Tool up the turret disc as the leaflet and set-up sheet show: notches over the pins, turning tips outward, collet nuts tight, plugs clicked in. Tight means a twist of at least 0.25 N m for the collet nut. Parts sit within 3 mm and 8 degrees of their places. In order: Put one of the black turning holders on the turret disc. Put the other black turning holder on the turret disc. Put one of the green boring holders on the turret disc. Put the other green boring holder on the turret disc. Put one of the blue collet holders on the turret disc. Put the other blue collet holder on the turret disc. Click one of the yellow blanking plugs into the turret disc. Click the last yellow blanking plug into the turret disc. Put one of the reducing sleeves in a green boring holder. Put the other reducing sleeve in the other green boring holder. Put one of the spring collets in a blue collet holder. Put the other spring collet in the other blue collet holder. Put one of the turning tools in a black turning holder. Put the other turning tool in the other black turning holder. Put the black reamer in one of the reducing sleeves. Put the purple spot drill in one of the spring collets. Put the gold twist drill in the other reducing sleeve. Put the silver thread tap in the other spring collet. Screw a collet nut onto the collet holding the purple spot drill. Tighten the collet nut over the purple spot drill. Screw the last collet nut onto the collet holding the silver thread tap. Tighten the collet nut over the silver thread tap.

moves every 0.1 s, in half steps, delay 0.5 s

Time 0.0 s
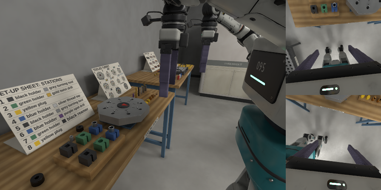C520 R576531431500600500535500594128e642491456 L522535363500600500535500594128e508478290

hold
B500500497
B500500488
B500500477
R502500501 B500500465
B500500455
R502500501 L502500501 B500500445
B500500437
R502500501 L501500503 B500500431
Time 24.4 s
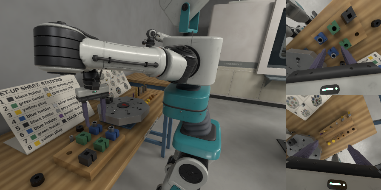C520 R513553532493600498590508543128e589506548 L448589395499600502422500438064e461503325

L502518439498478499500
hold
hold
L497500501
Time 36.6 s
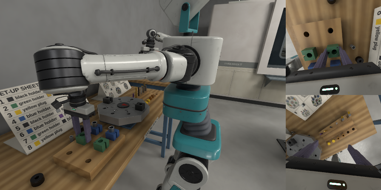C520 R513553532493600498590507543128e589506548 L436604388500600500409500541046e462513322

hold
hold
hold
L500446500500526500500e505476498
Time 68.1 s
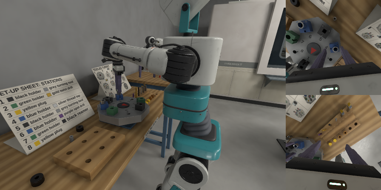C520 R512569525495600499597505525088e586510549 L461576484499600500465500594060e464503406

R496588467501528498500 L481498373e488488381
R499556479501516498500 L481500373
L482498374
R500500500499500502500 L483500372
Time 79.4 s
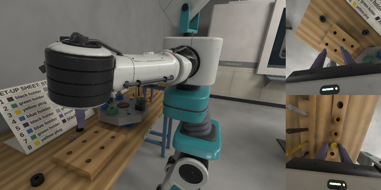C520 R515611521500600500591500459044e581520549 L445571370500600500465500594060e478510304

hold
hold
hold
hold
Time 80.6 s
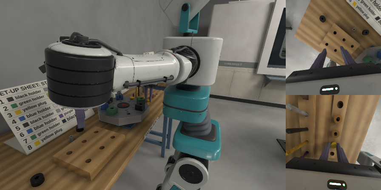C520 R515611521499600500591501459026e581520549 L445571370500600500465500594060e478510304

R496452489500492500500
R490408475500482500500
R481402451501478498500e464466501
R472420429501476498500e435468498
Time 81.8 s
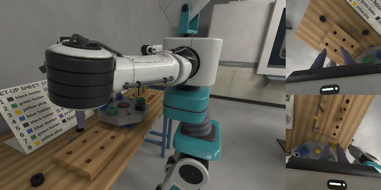C520 R506577497500600501599500484026e560507545 L445571370500600500465500594060e478511304

R458494393499478502500e413488423
R458500393499476502500e419494415
R457514395497476501500
R460532403497478501500
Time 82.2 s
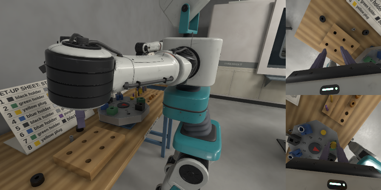C520 R498575476500600501600500500026e541506537 L445571370500600500465500594060e478510304

R469562425499478502500
R478580449499480502500
R490556475499488502500
R496520494
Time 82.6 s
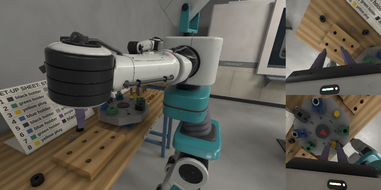C520 R490574452500600501598500517026e522503520 L445571370500600500465500594060e478510304

hold
hold
R501508503
R503514504498500499500
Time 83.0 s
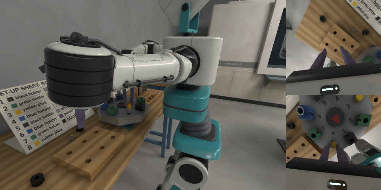C520 R483587434501600501594499534026e510511503 L445571370500600500465500594060e478510304

R503516504
R501514503
R499510502
hold
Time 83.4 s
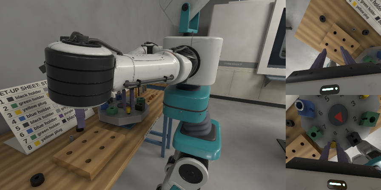C520 R482588434500600500594500535026e510512503 L445571370500600500465500594060e478510304

hold
hold
R500506500
R500514500
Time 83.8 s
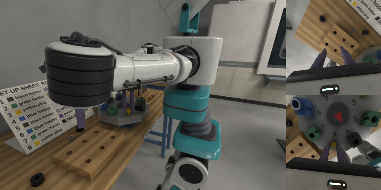C520 R483591435500600499594500535026e511514504 L445571370500600500465500594060e478510304

R499518502
R499516502
hold
hold
hold
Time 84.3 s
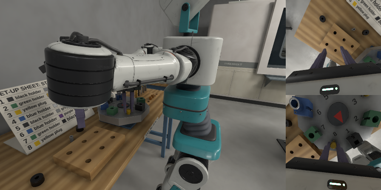C520 R483593435500600499594500535026e511515504 L445571370500600500465500594060e478510304

R498504504
R498500504
R498498504
hold
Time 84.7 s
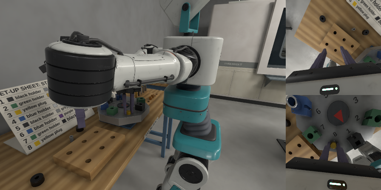C520 R483594435500600499594500535026e510515504 L445571370500600500465500594060e478510303

hold
R498498504500500500515
R498498504500500500514
hold
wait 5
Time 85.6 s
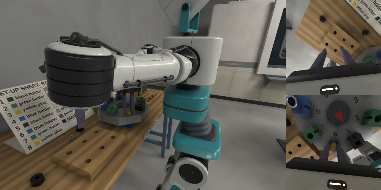C520 R483594435500600499594500535026e511515504 L445571370500600500465500594060e478510304

R508452515500510500505
R516410536500522500500
R529422569500528500500
R540458597500530500500
R544488612501532498500
R548504614501532498500e586496590
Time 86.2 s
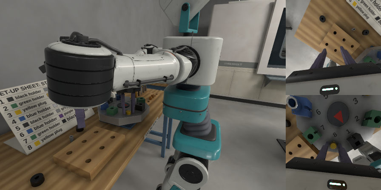C520 R483594435500600499594500535040e511515504 L445571370500600500465500594060e478510304

R548516614501532498500e594500582
R548520614501532498500 L500500500
R547522615501532498500
R547522615501532498500
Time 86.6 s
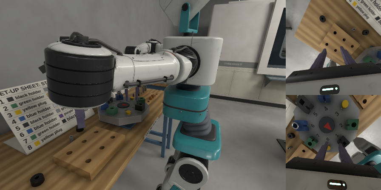C520 R489579452499600499599501513045e524507523 L445571370500600500465500594060e478510303

R548522614501532498500
R548520614501532498500
R546520613503530499500
R546524613503530499500e604508510
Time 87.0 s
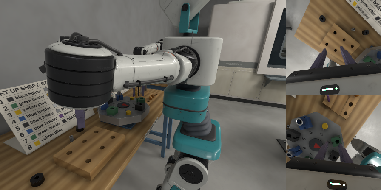C520 R499582477499600499599501489045e547509541 L445571370500600500465500594060e478510303

R545532610501532498500
R541542606501532498500
R536564588503530499500
R527578568502526501500
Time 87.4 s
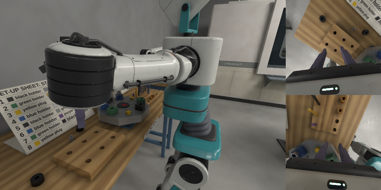C520 R509586502499600499594500465045e573513548 L445571371500600500465500594060e478510303

R516554536502516501500
R506518512
hold
hold
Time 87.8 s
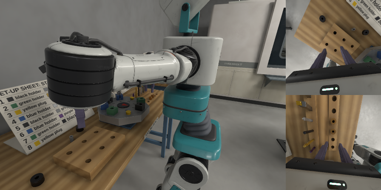C520 R518595526500600499583500444045e590516548 L445571371500600500465500594060e478510303

hold
hold
R498498499
hold
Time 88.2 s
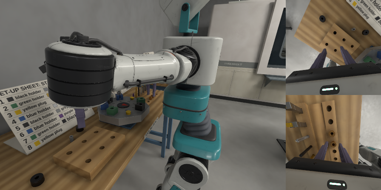C520 R521604533500600500577500436045e593517548 L445571370500600500465500594060e478510304

R498500499
hold
hold
R498512499
R499524497501500498500
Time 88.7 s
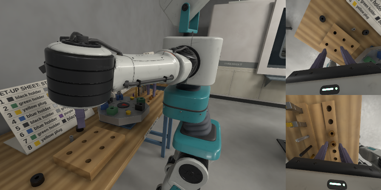C520 R521604532500600500577500436045e593517548 L445571370500600500465500594060e478510304

R499528497
R498522499
hold
R500502500
hold
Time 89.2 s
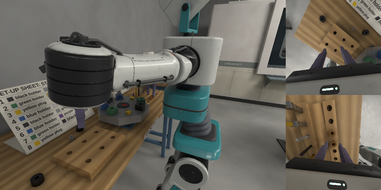C520 R521606532500600500577500436045e591518548 L445571370500600500465500594060e478510304

R500500500500500500460
R500500500500500500460
R500500500500500500460
hold
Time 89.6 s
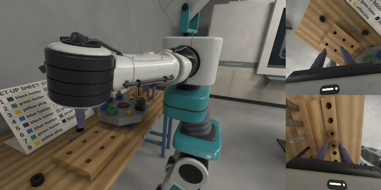C520 R521609532500600500577500436045e590519548 L445571370500600500465500594060e478510304

R500500500498500499472
hold
hold
hold
hold
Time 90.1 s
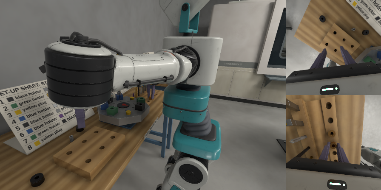C520 R521609532500600500577500436028e590519548 L445571370500600500465500594060e478510304

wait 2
R500460500
R500428500
R500446500
R500482500
hold
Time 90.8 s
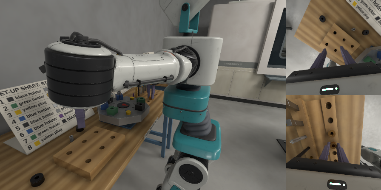C520 R521609532501600500577499436028e590519548 L445571370500600500465500594060e478510304

R500500500
hold
hold
hold
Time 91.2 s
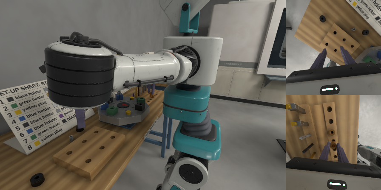C520 R521599532500600500577499436028e593517548 L445571370500600500465500594060e478510304

R502500501
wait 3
R486480460500486500500e479490503 Le499500502
R473462423500472500500e455484505
R469454408502466501500e440484505
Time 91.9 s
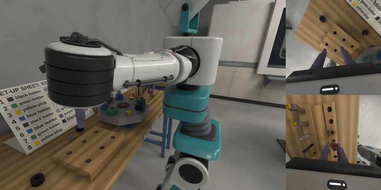C520 R521599532501600500577499436028e592517548 L445571371500600500465500594060e478510304

R469454408500464500500e430484502
R468454409498464499500e423484499
R468454409498464499500e422478496
R469454408498464499500e417478489
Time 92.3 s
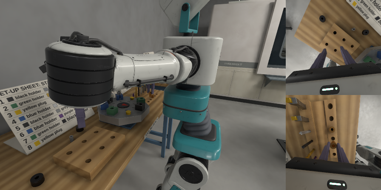C520 R518595524500600500583500444028e588515549 L445571371500600500465500594060e478510304

R469456408499464502500e414474481
R468458409499464502500e411472473
R468464409498466499500e406476464
R469488412498468499500e413486463
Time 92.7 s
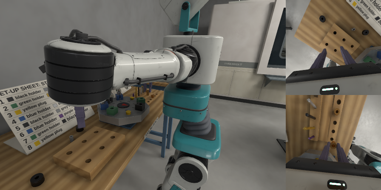C520 R512585504501600500595500469028e571511548 L445571371500600500465500594060e478509304

R473510421499472502500
R485512453499482502500
hold
R500500500
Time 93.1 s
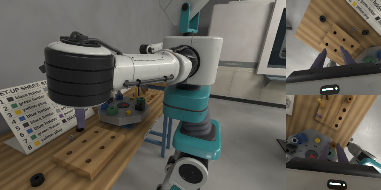C520 R505576484501600501600499496028e551505542 L445571371500600500465500594060e478510304

hold
R500502500
R499512502
R499522502
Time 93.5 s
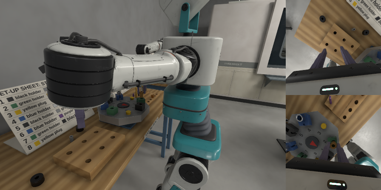C520 R501578473500600501599500510028e540505537 L445571370500600500465500594060e478510304

R499516502
hold
R500500500
hold
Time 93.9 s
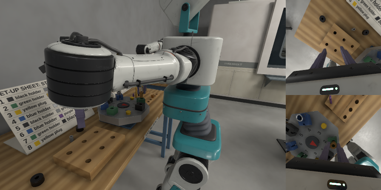C520 R501579473500600500600500510028e540506537 L445571370500600500465500594060e478510304

R500502500
R500516500
R500530500
R500528500
R500516500500500500515
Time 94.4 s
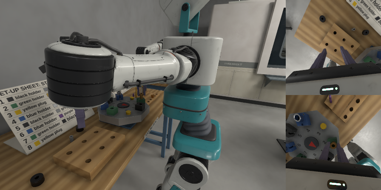C520 R501581473500600500600500510028e540507537 L445571370500600500465500594060e478510304

R500506500500500500513
hold
hold
hold
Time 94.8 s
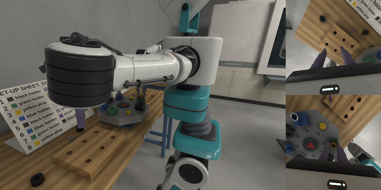C520 R501586473500600500600500510028e540510537 L445571371500600500465500594060e478510304

hold
hold
hold
R516498545500520500504
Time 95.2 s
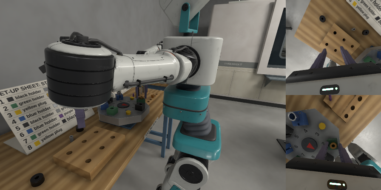C520 R501587473500600500600500510043e540510537 L445571370500600500465500594060e478510304

R533498593500538500500
R542506611500546500500
R542516611500546500500
R541522610500546500500e616506526
R541524610500548500500e609508514
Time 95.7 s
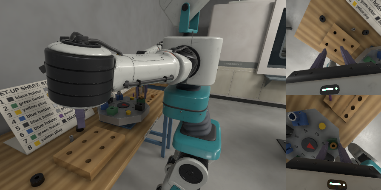C520 R501587474500600500600500508041e540510537 L445571370500600500465500594060e478510304

R541524610501548498500e603510507
R542526611501548498500
R541526610503548499500
R541532608503546499500
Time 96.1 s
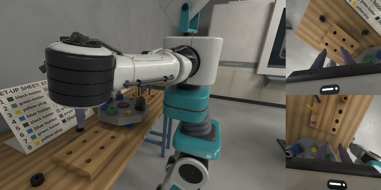C520 R511589501500600499595500469045e570512548 L445571370500600500465500594060e478510303

R539542600503544499500
R533548589502538501500
R520532552500522500500
R506512516
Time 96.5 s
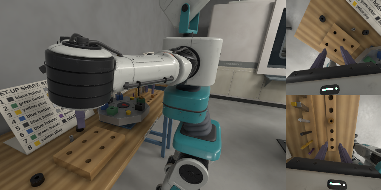C520 R520595526500600499578499437045e591515548 L445571370500600500465500594060e478510304

R497500501503500499500
hold
hold
R500500500
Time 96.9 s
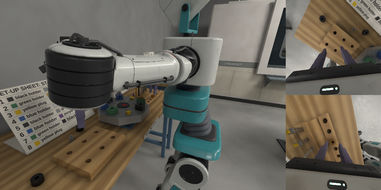C520 R527604543500600499558499419045e599517547 L445571371500600500465500594060e478510304

hold
R498508499
R496520498499500502500
R496526498
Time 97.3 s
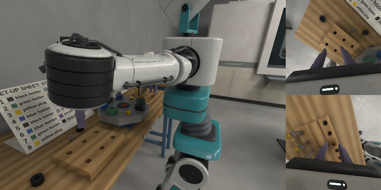C520 R526604544501600500558500418045e599517547 L445571371500600500465500594060e478510304

R498524499
R501516498
hold
hold
R500500500500500500460
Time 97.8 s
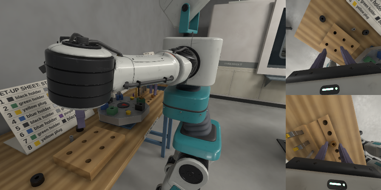C520 R526607543500600500558500418045e598518547 L445571370500600500465500594060e478510304

R500500500500500500460
R500500500500500500460
hold
hold
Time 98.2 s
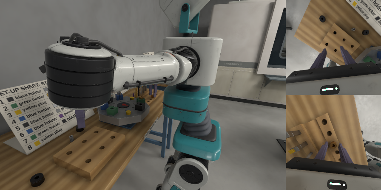C520 R526609543500600500558500418045e597518547 L445571370500600500465500594060e478510304

R500500500500500500470
hold
hold
hold
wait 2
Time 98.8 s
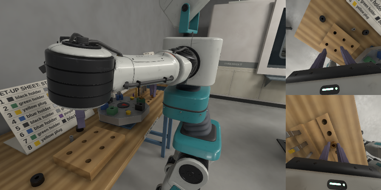C520 R526609543500600500558500418027e597518547 L445571370500600500465500594060e478510304

hold
R500462500
R500428500
R500444500
R500482500
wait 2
R492456485500492500500
R479416466500484500500e488482501
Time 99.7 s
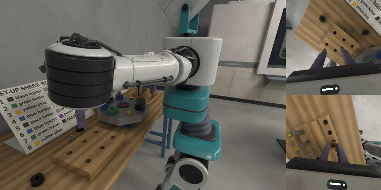C520 R526600543499600500558500419027e600517547 L445571370500600500465500594060e478510304

R463416443502478501500e462476506
R450440423500478500500e439478511
R445462412498478499500e420484511
R441476405498478499500e412480507
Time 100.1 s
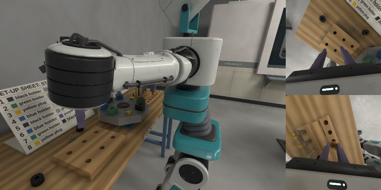C520 R526599543500600499558499419027e600516547 L445571371500600500465500594060e478510304

R440488403500478500500
R439492405499478502500
R440494403497478501500
R440494403497478501500
